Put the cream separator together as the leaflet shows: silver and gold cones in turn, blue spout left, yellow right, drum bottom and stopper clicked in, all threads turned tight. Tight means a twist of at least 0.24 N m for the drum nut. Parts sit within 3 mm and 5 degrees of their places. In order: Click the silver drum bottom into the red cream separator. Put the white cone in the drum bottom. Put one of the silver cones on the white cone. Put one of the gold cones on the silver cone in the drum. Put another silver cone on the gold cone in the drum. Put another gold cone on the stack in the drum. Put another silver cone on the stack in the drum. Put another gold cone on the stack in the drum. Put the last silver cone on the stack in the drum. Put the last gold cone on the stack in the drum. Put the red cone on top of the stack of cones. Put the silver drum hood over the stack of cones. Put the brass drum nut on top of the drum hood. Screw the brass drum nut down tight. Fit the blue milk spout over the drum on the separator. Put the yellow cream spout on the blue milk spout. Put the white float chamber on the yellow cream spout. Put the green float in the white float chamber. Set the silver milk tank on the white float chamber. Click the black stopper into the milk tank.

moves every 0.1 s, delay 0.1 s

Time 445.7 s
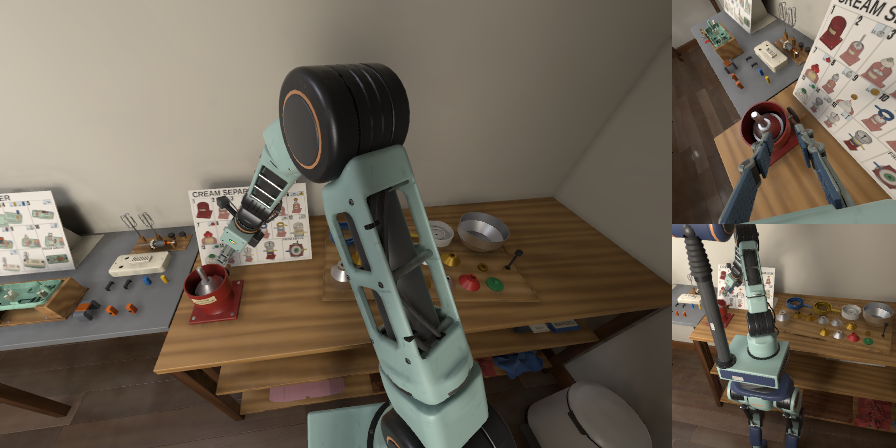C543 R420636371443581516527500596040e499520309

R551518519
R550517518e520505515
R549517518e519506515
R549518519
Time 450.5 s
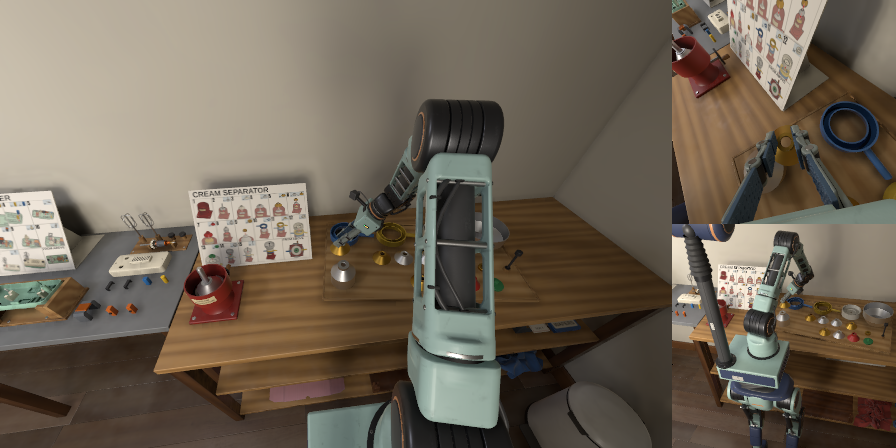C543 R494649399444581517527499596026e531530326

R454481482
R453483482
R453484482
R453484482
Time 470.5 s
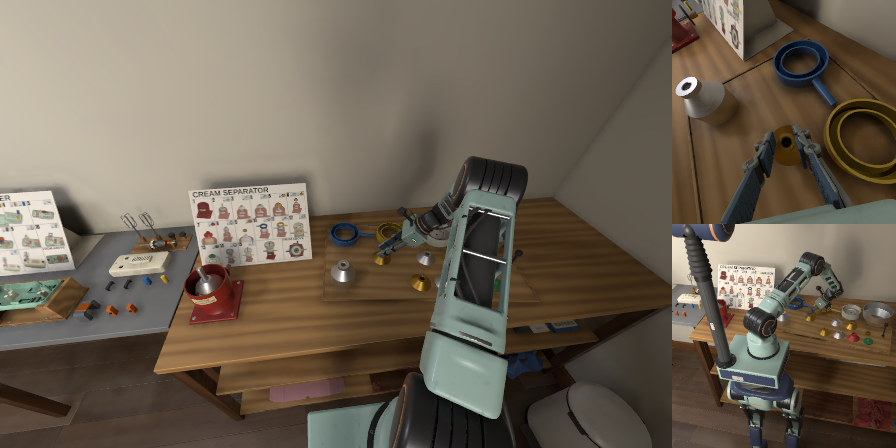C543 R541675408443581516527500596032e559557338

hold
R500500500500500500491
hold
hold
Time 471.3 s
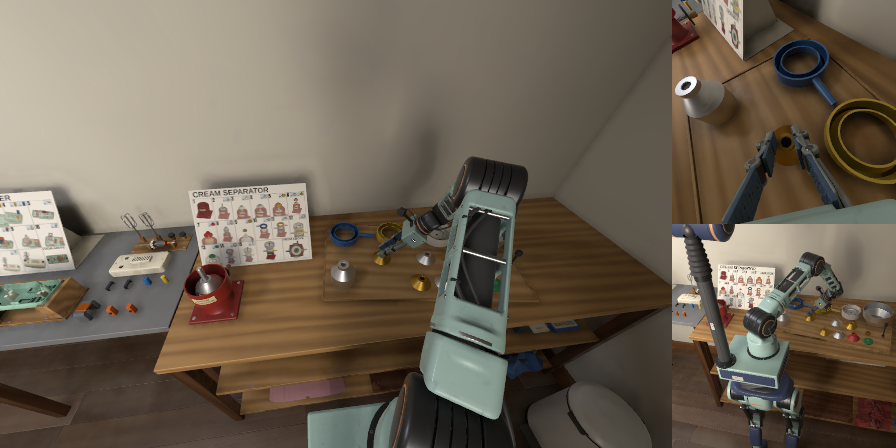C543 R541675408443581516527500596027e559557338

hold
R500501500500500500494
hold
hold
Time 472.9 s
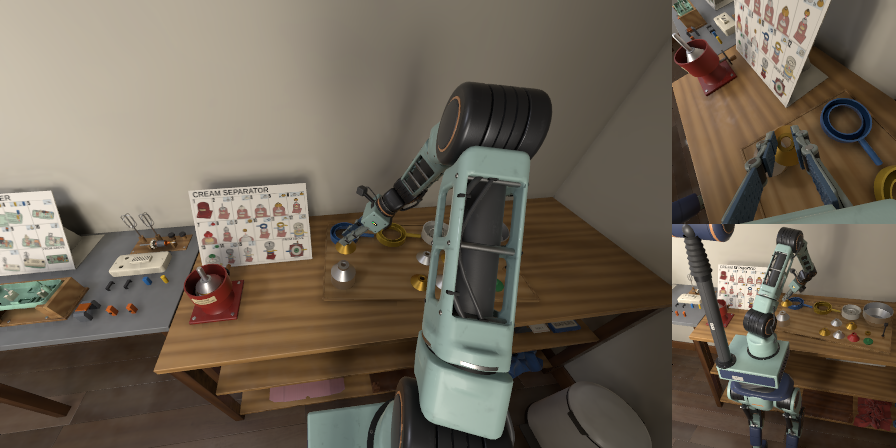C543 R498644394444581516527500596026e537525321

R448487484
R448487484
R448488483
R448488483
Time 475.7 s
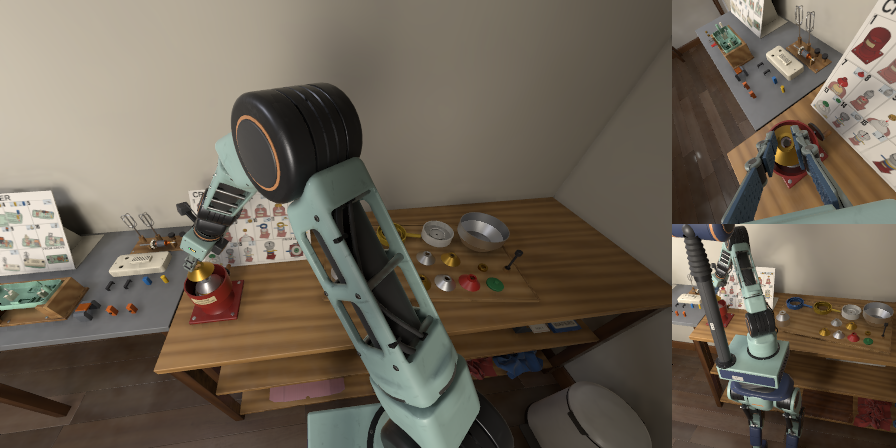C543 R394636361444581516527500596026e486524306

R500515500
R500522499
R500526500
R500523500
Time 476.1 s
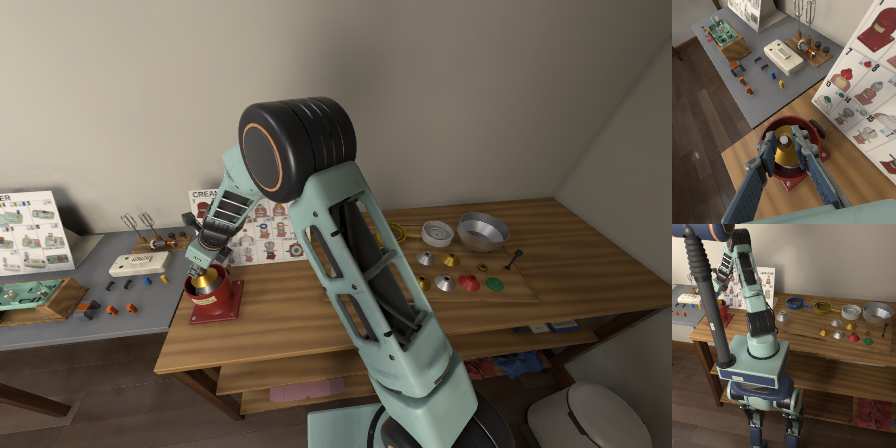C543 R394645361444581516527500596026e485528311

R501515500
R501507499
hold
hold
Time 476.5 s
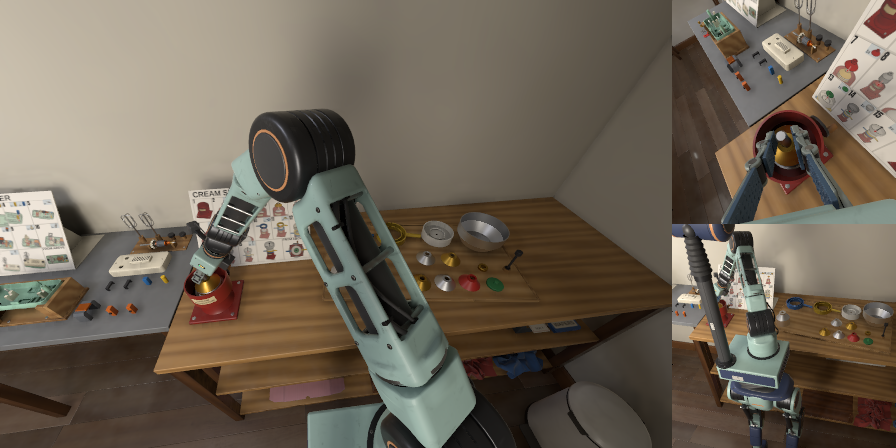C543 R394649361443581516527500596026e486531314

hold
R500501500500500500513
hold
hold
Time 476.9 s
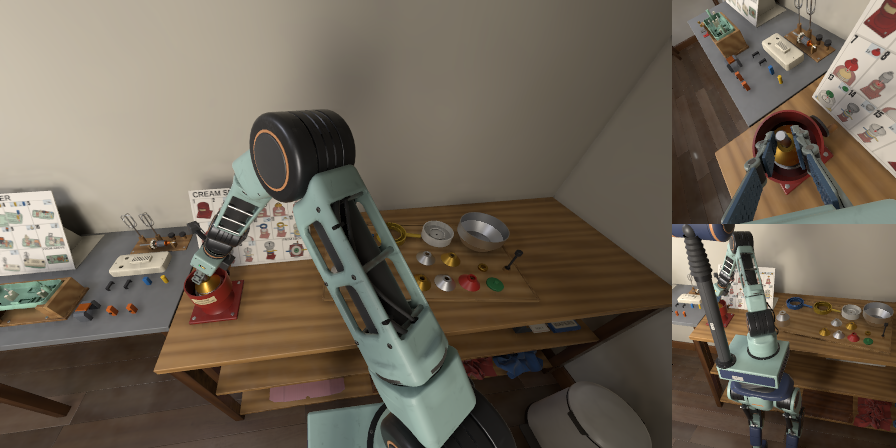C543 R394649361443581516527500596037e486531315

R500499500
hold
hold
hold
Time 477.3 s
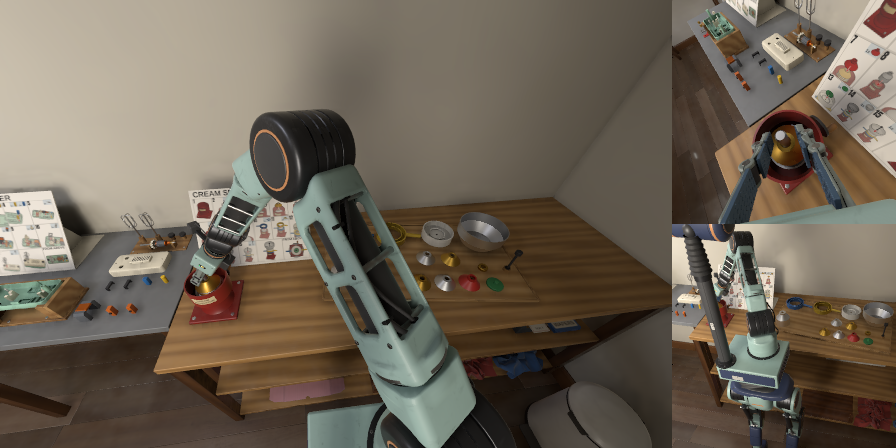C543 R394649361443581516527500596040e486531314

R501488500
R504475501
R512463503
R522458505
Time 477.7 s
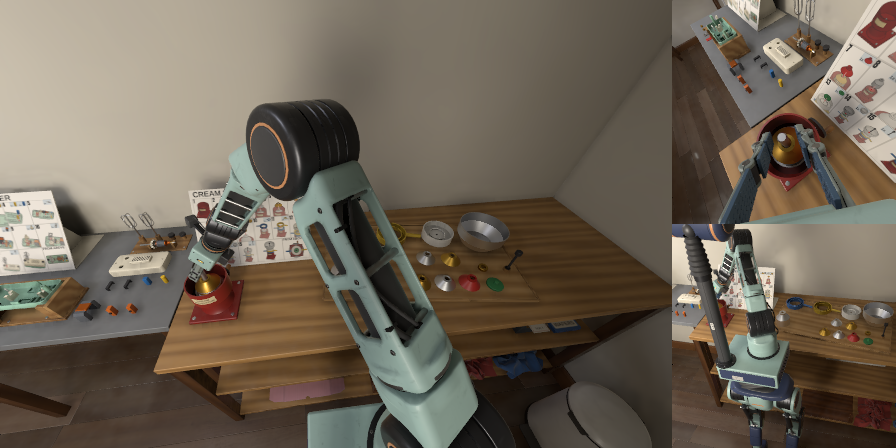C543 R397640361443581516527500596040e488525309

R534462508
R544473511
R549485513
R552493513
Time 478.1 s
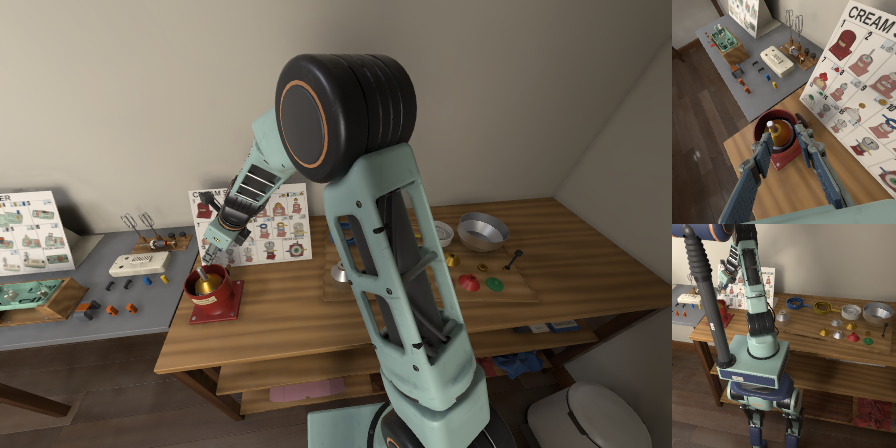C543 R414627366443581516527499596040e500516303

R554501513
R554505513e530496506
R552509513
R553511513
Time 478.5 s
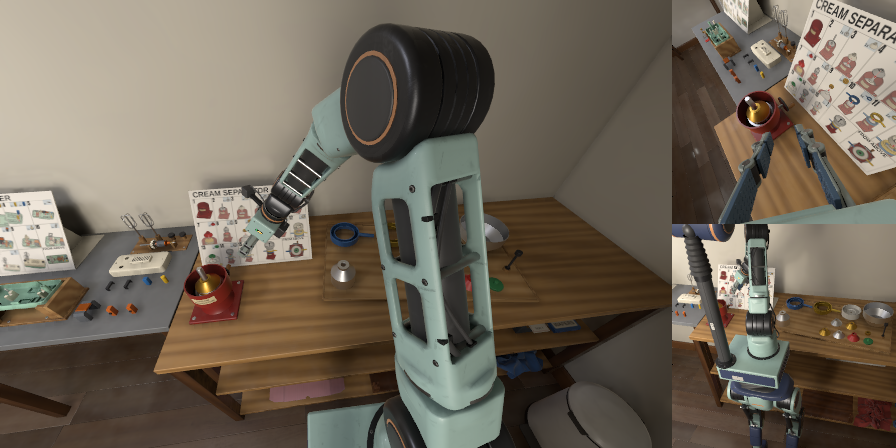C543 R437629372443581516527499596040e513514305

R553513513
R552513513
R552513513
R552513512
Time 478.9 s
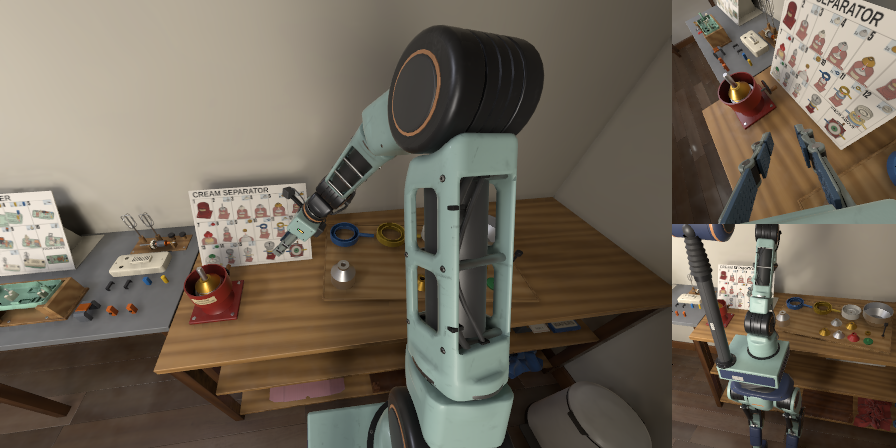C543 R460634377443581516527500596040e523515309

R552513513
R551513513
R552513513
R552512513
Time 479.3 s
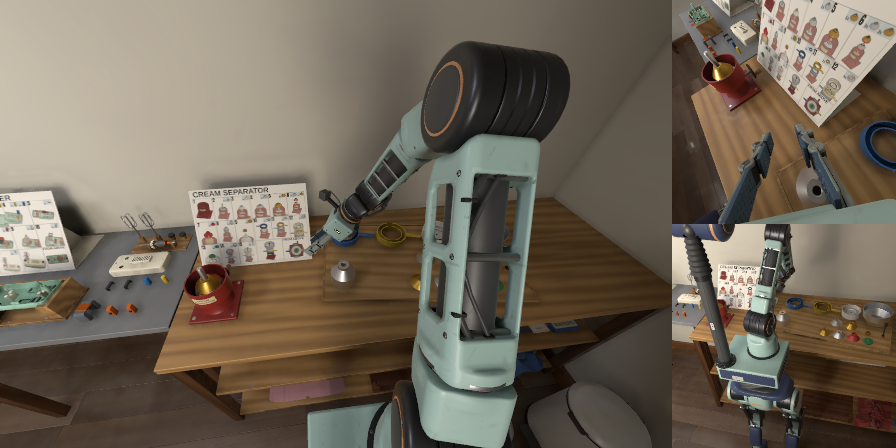C543 R483640383443581516527500596040e532518313

R552512513
R552513513
R553513513
R552513513
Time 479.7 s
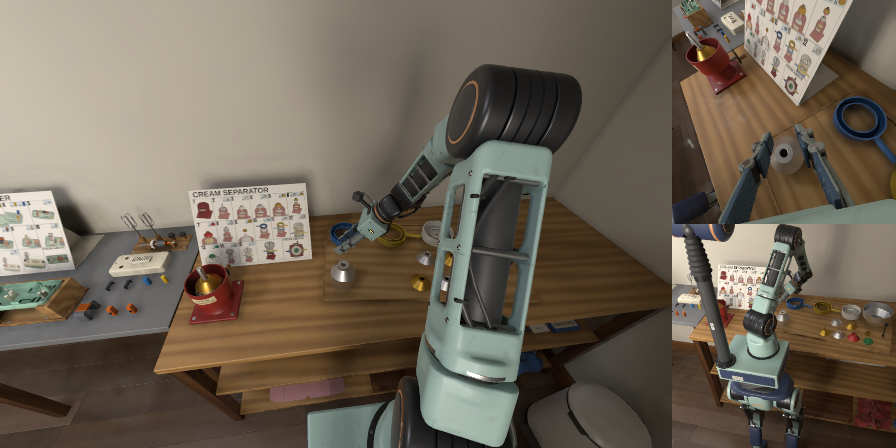C543 R506645389444581516527500596040e542524318

R552513513
R551513512
R552513513
R552513513
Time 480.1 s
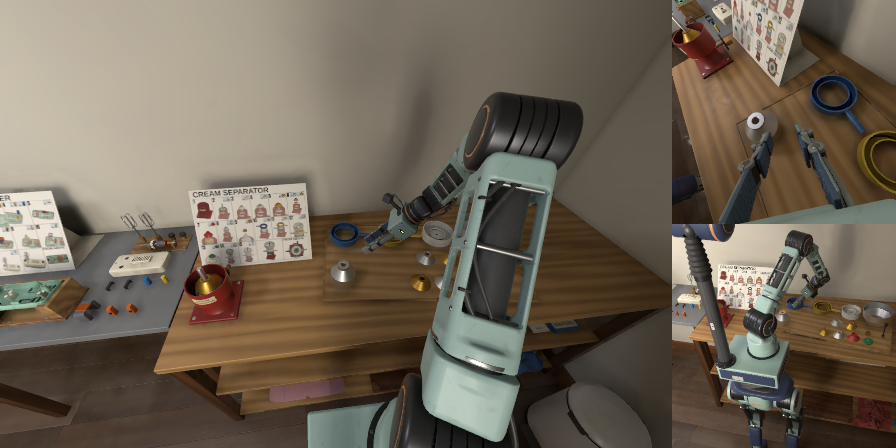C543 R529651394444581516527500596040e551532324

R553513513
R552513513
R552514513
R552515513500501501500
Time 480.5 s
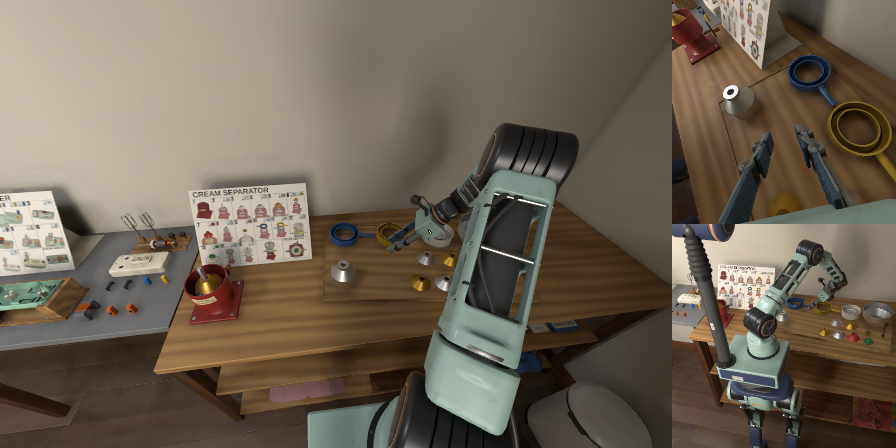C543 R551656400444581515527500596040e561543328

R552516513
R551517513
R549519513
R547521511
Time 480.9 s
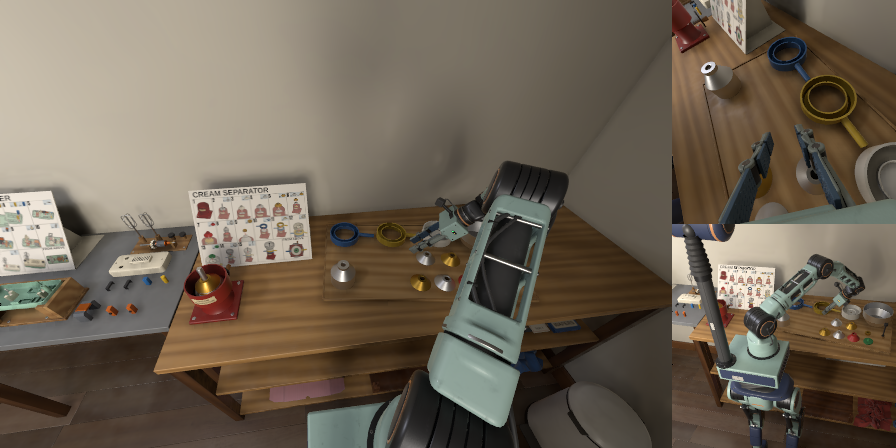C543 R574664406443581515527501596040e573562332

R533521509
R520518506
R509511503
hold
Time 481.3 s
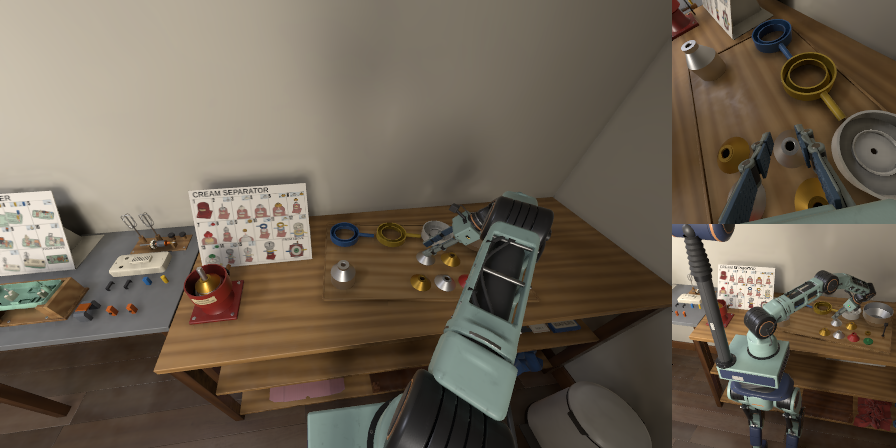C543 R584671408443581515527501596040e577576333

R500500500501500499500
hold
hold
R501504501500500500492
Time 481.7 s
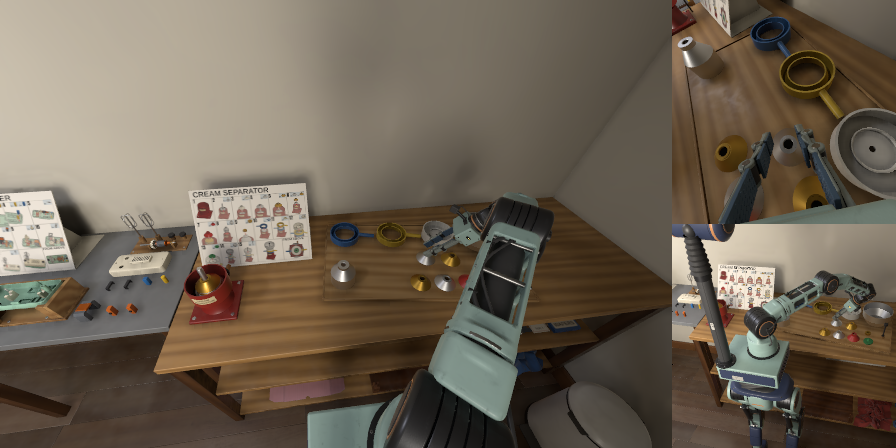C543 R584671408443581516527500596040e577576333

R502508501
R502510500
R501507500
hold
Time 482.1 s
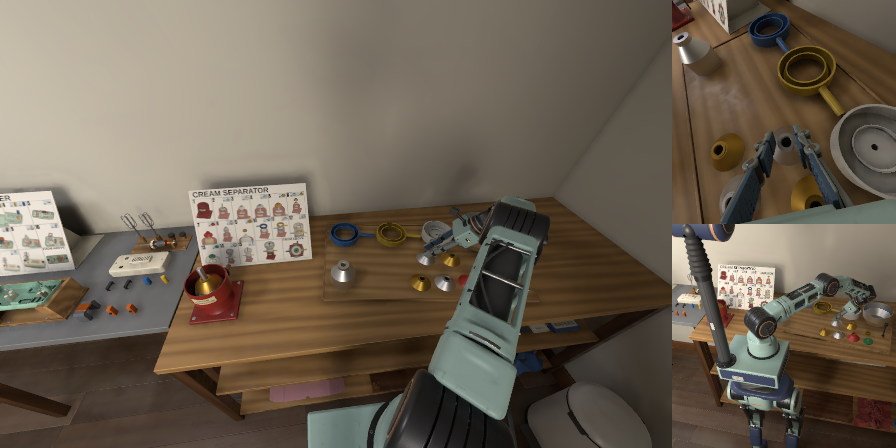C543 R585675408443581516527500596032e578579334

hold
R500500500500500500491
hold
hold
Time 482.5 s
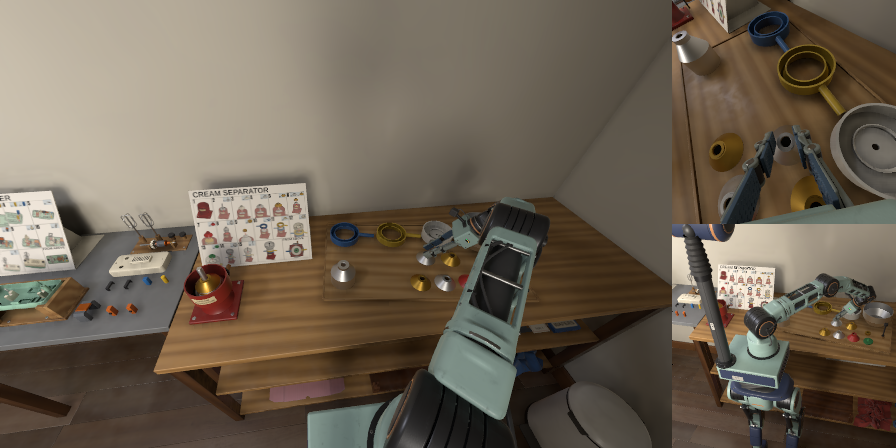C543 R585675408443581516527500596027e578579334

hold
hold
R500500500500500500494
hold
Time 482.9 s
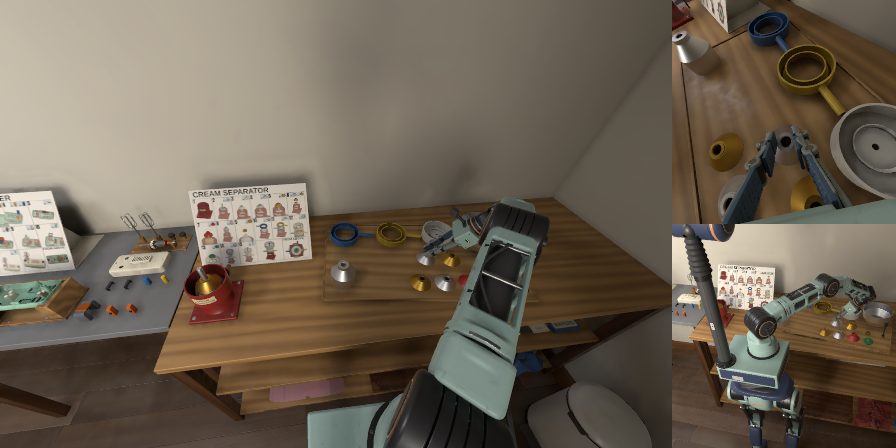C543 R585675408443581516527500596027e578579334

hold
R497489500
R493477499
R482467496
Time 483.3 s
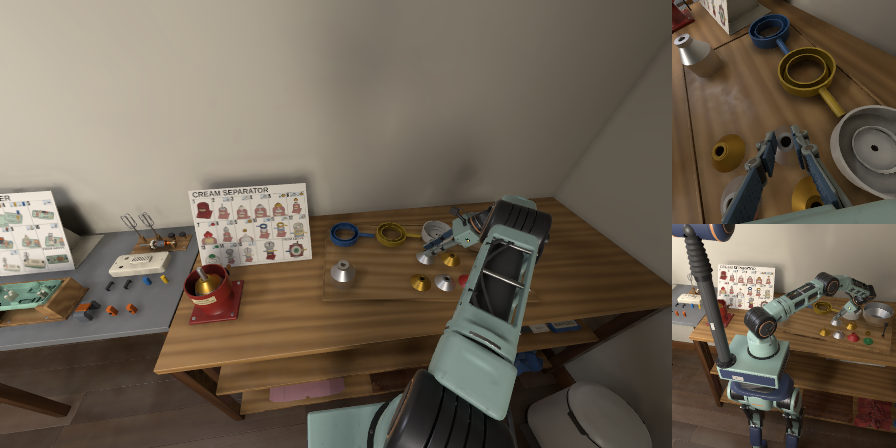C543 R583670408443581516527500596026e577574333

R471463492
R461465490
R456471489
R452477489
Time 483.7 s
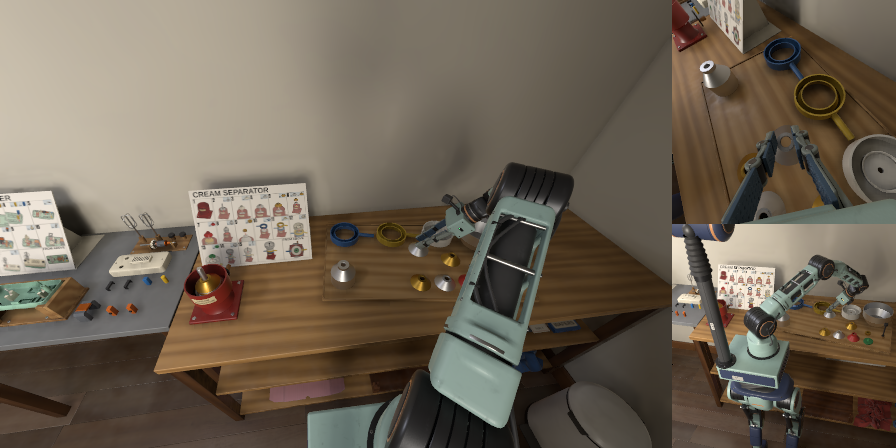C543 R568656404444581517527499596026e569551330

R451480488
R451483487
R449485487
R448487488
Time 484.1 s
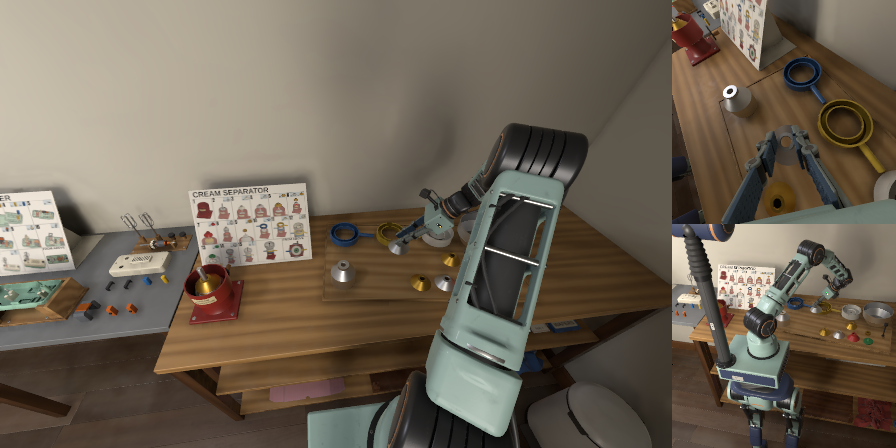C543 R546648399444581517527499596026e558536325

R450489488
R449489487
R448489487
R449489487
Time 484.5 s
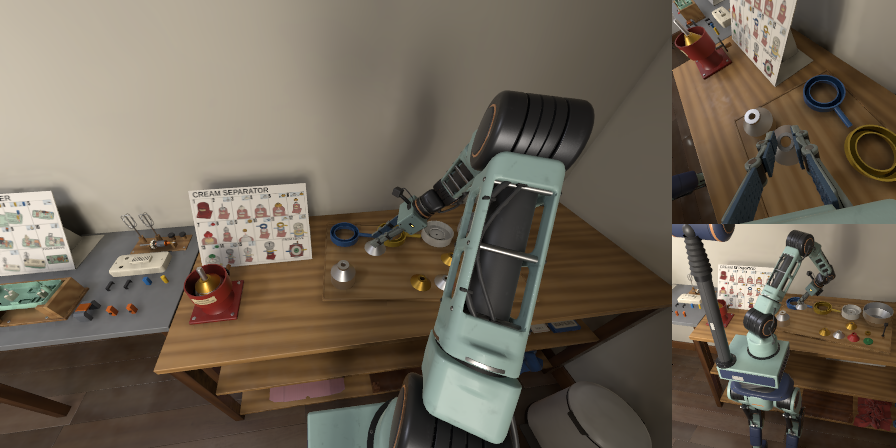C543 R524643393444581517527499596026e548527320

R449489487
R449489487
R448489487
R449489488
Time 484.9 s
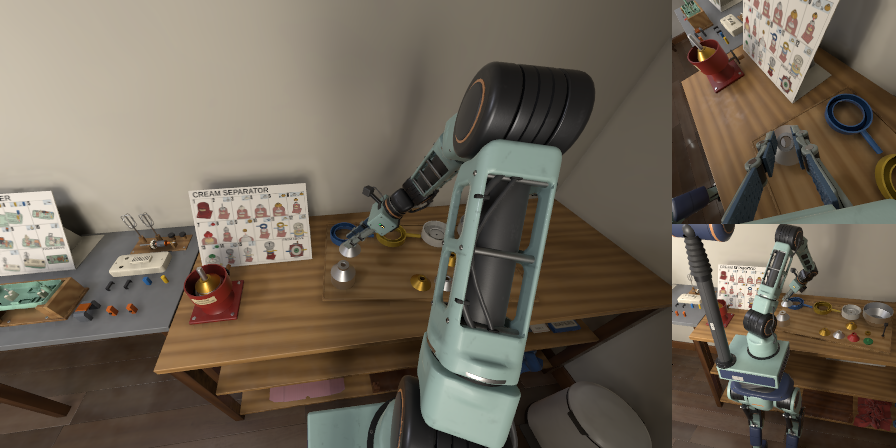C543 R501639387443581516527500596026e538520314

R449489488
R449490487
R449490487
R449489488
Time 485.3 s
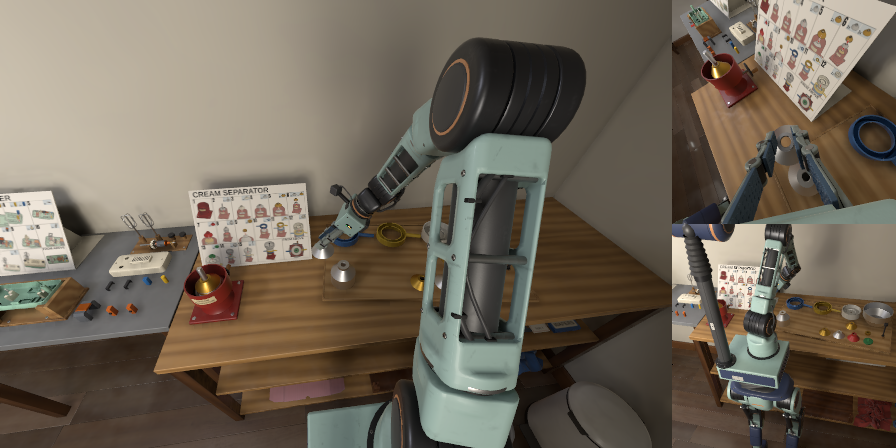C543 R479634382443581516527500596026e529515309

R449489487
R449489487500500500500
R449490488
R449489488
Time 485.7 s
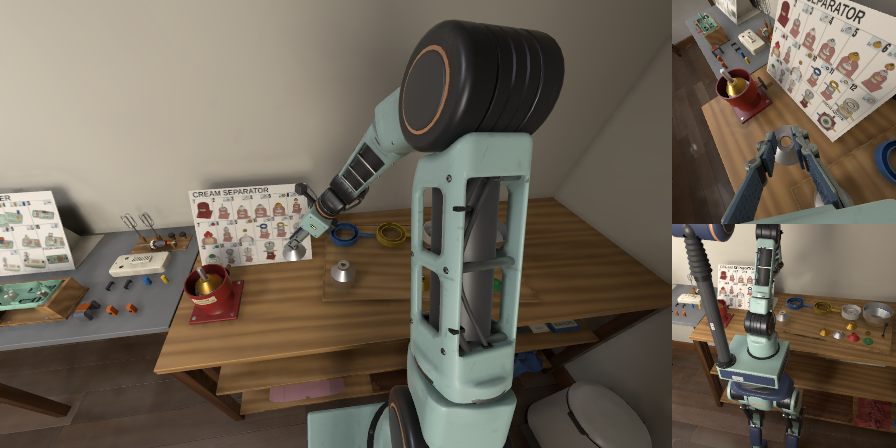C543 R457630376443581516527500596026e521513306

R449489487
R449489488
R449490488
R449492487
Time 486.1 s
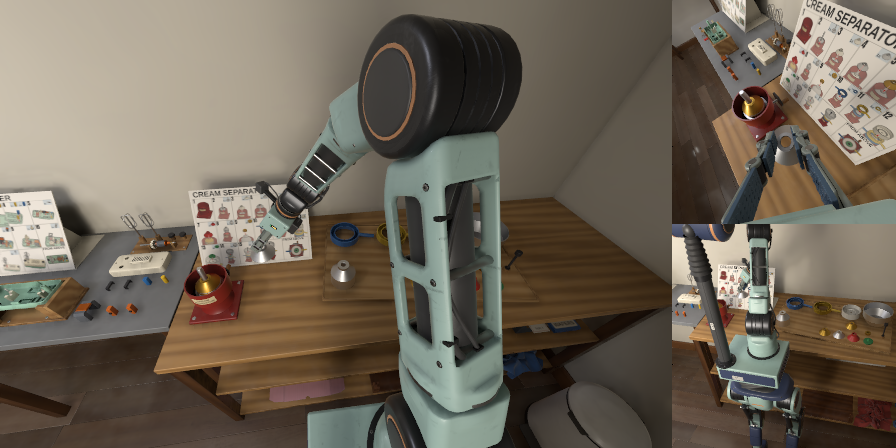C543 R434625371443581516527500596026e511513303

R448492487
R448494488
R449496489
R449501488
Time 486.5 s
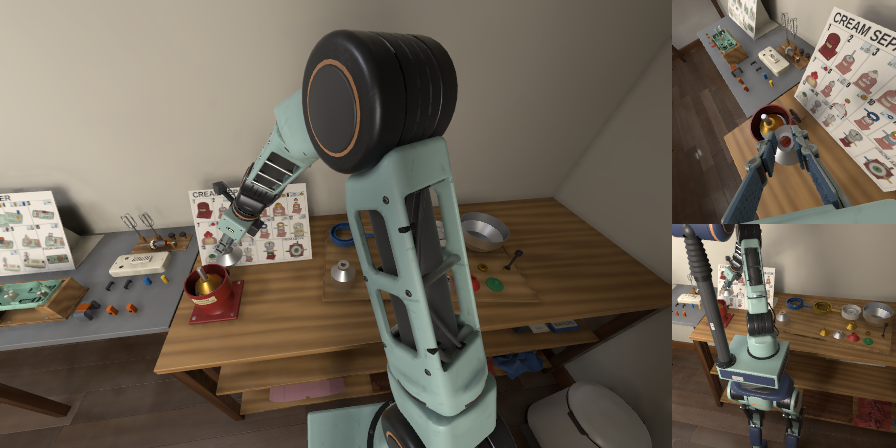C543 R412623365443581516527500596026e500515301

R452506488
R467512492
R482515496
R493510498
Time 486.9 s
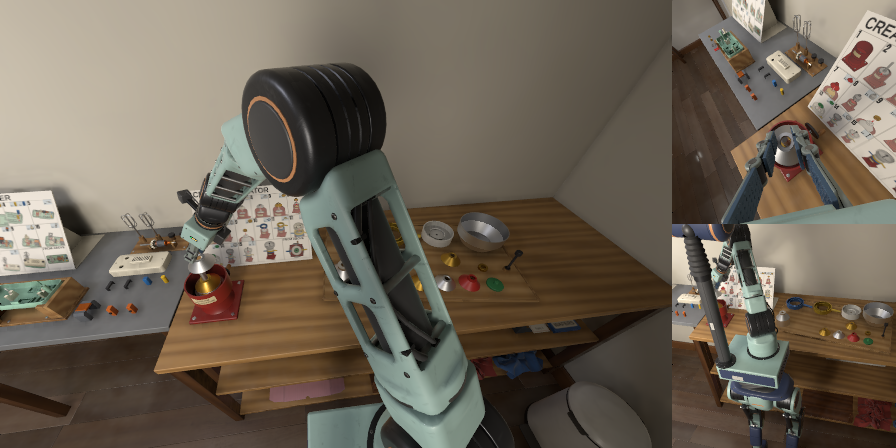C543 R396627361443581516527500596026e490520302

hold
hold
hold
R498508500
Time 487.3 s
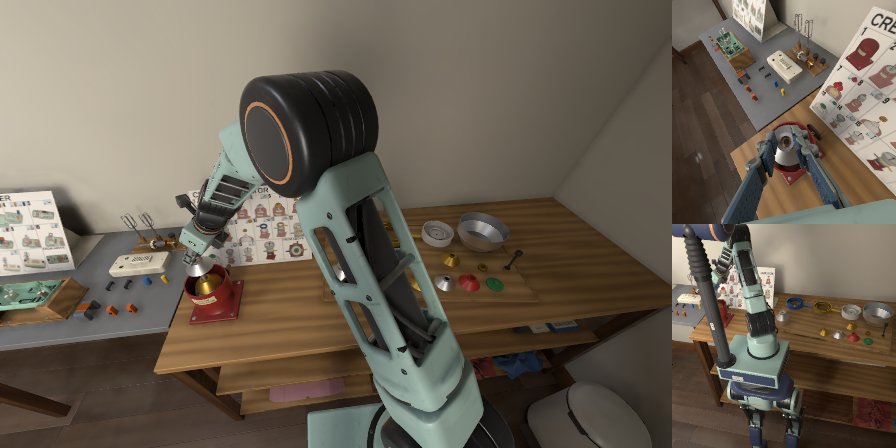C543 R396628361443581516527500596026e490520303

R495516500
R495519500
R498518500
R500515500e500508510
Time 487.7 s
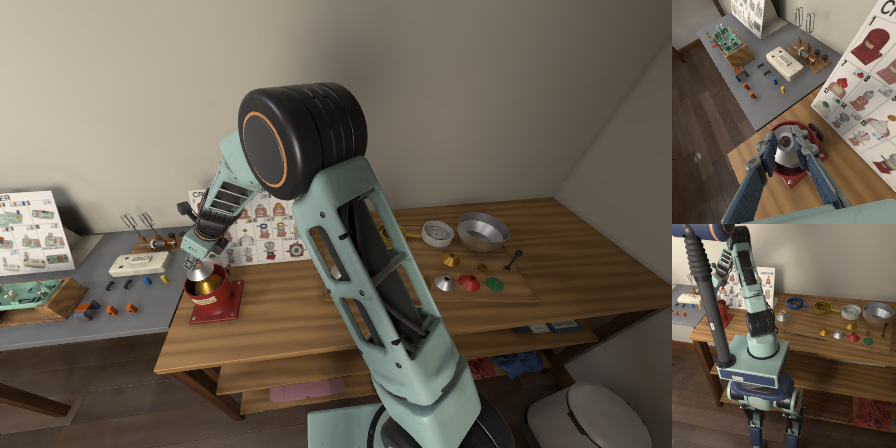C543 R394636361443581516527500596026e487524307

R500514500e500507510
R501519500e499509512
R501524500e499512516
R500522500e500512514
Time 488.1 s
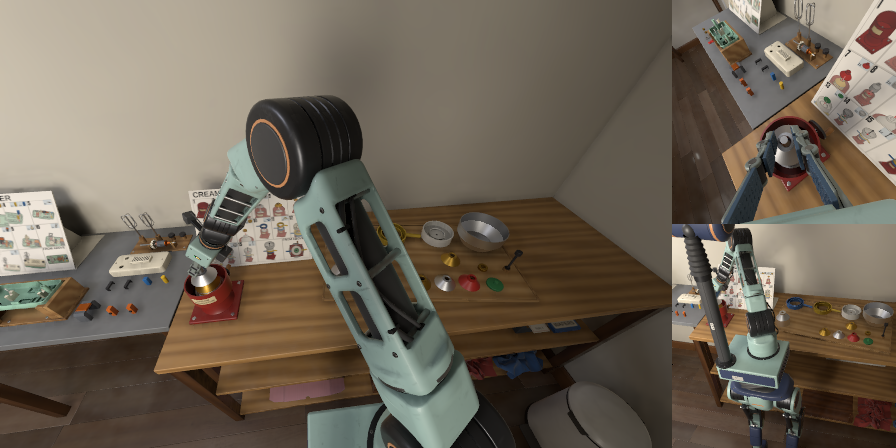C543 R394644361443581516527500596026e487528312

R500514500e500508509
R500506500e500504504
R500501500500500499500e500501501
R500500500
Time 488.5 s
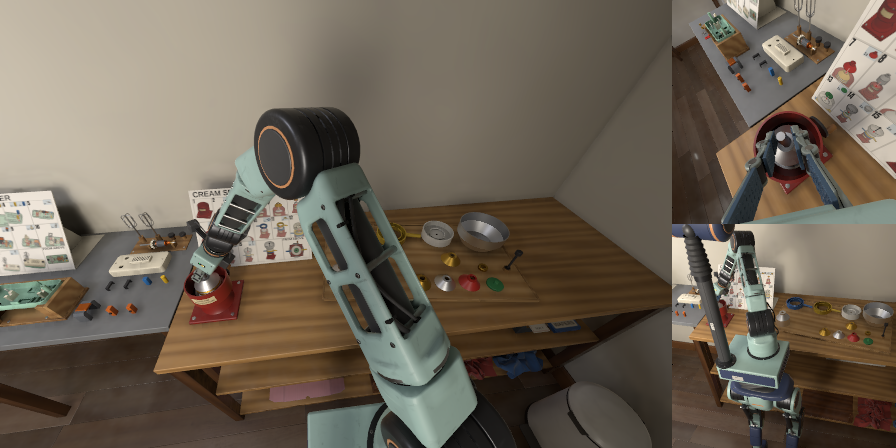C543 R394648361443581516527500596026e487530315

hold
hold
R501500500500500500513
hold
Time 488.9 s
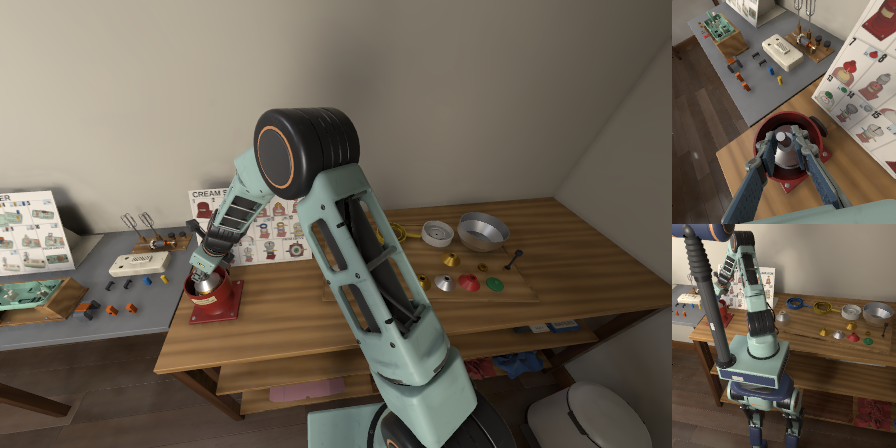C543 R394648361444581516527500596029e487530315

R500500500
hold
hold
hold
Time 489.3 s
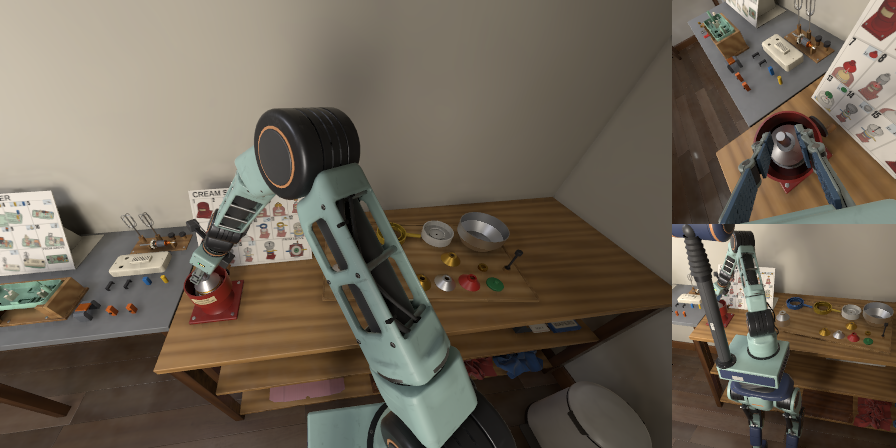C543 R394648361444581516527500596039e487530315

R501489500
R505476500
R515465502
R525462503
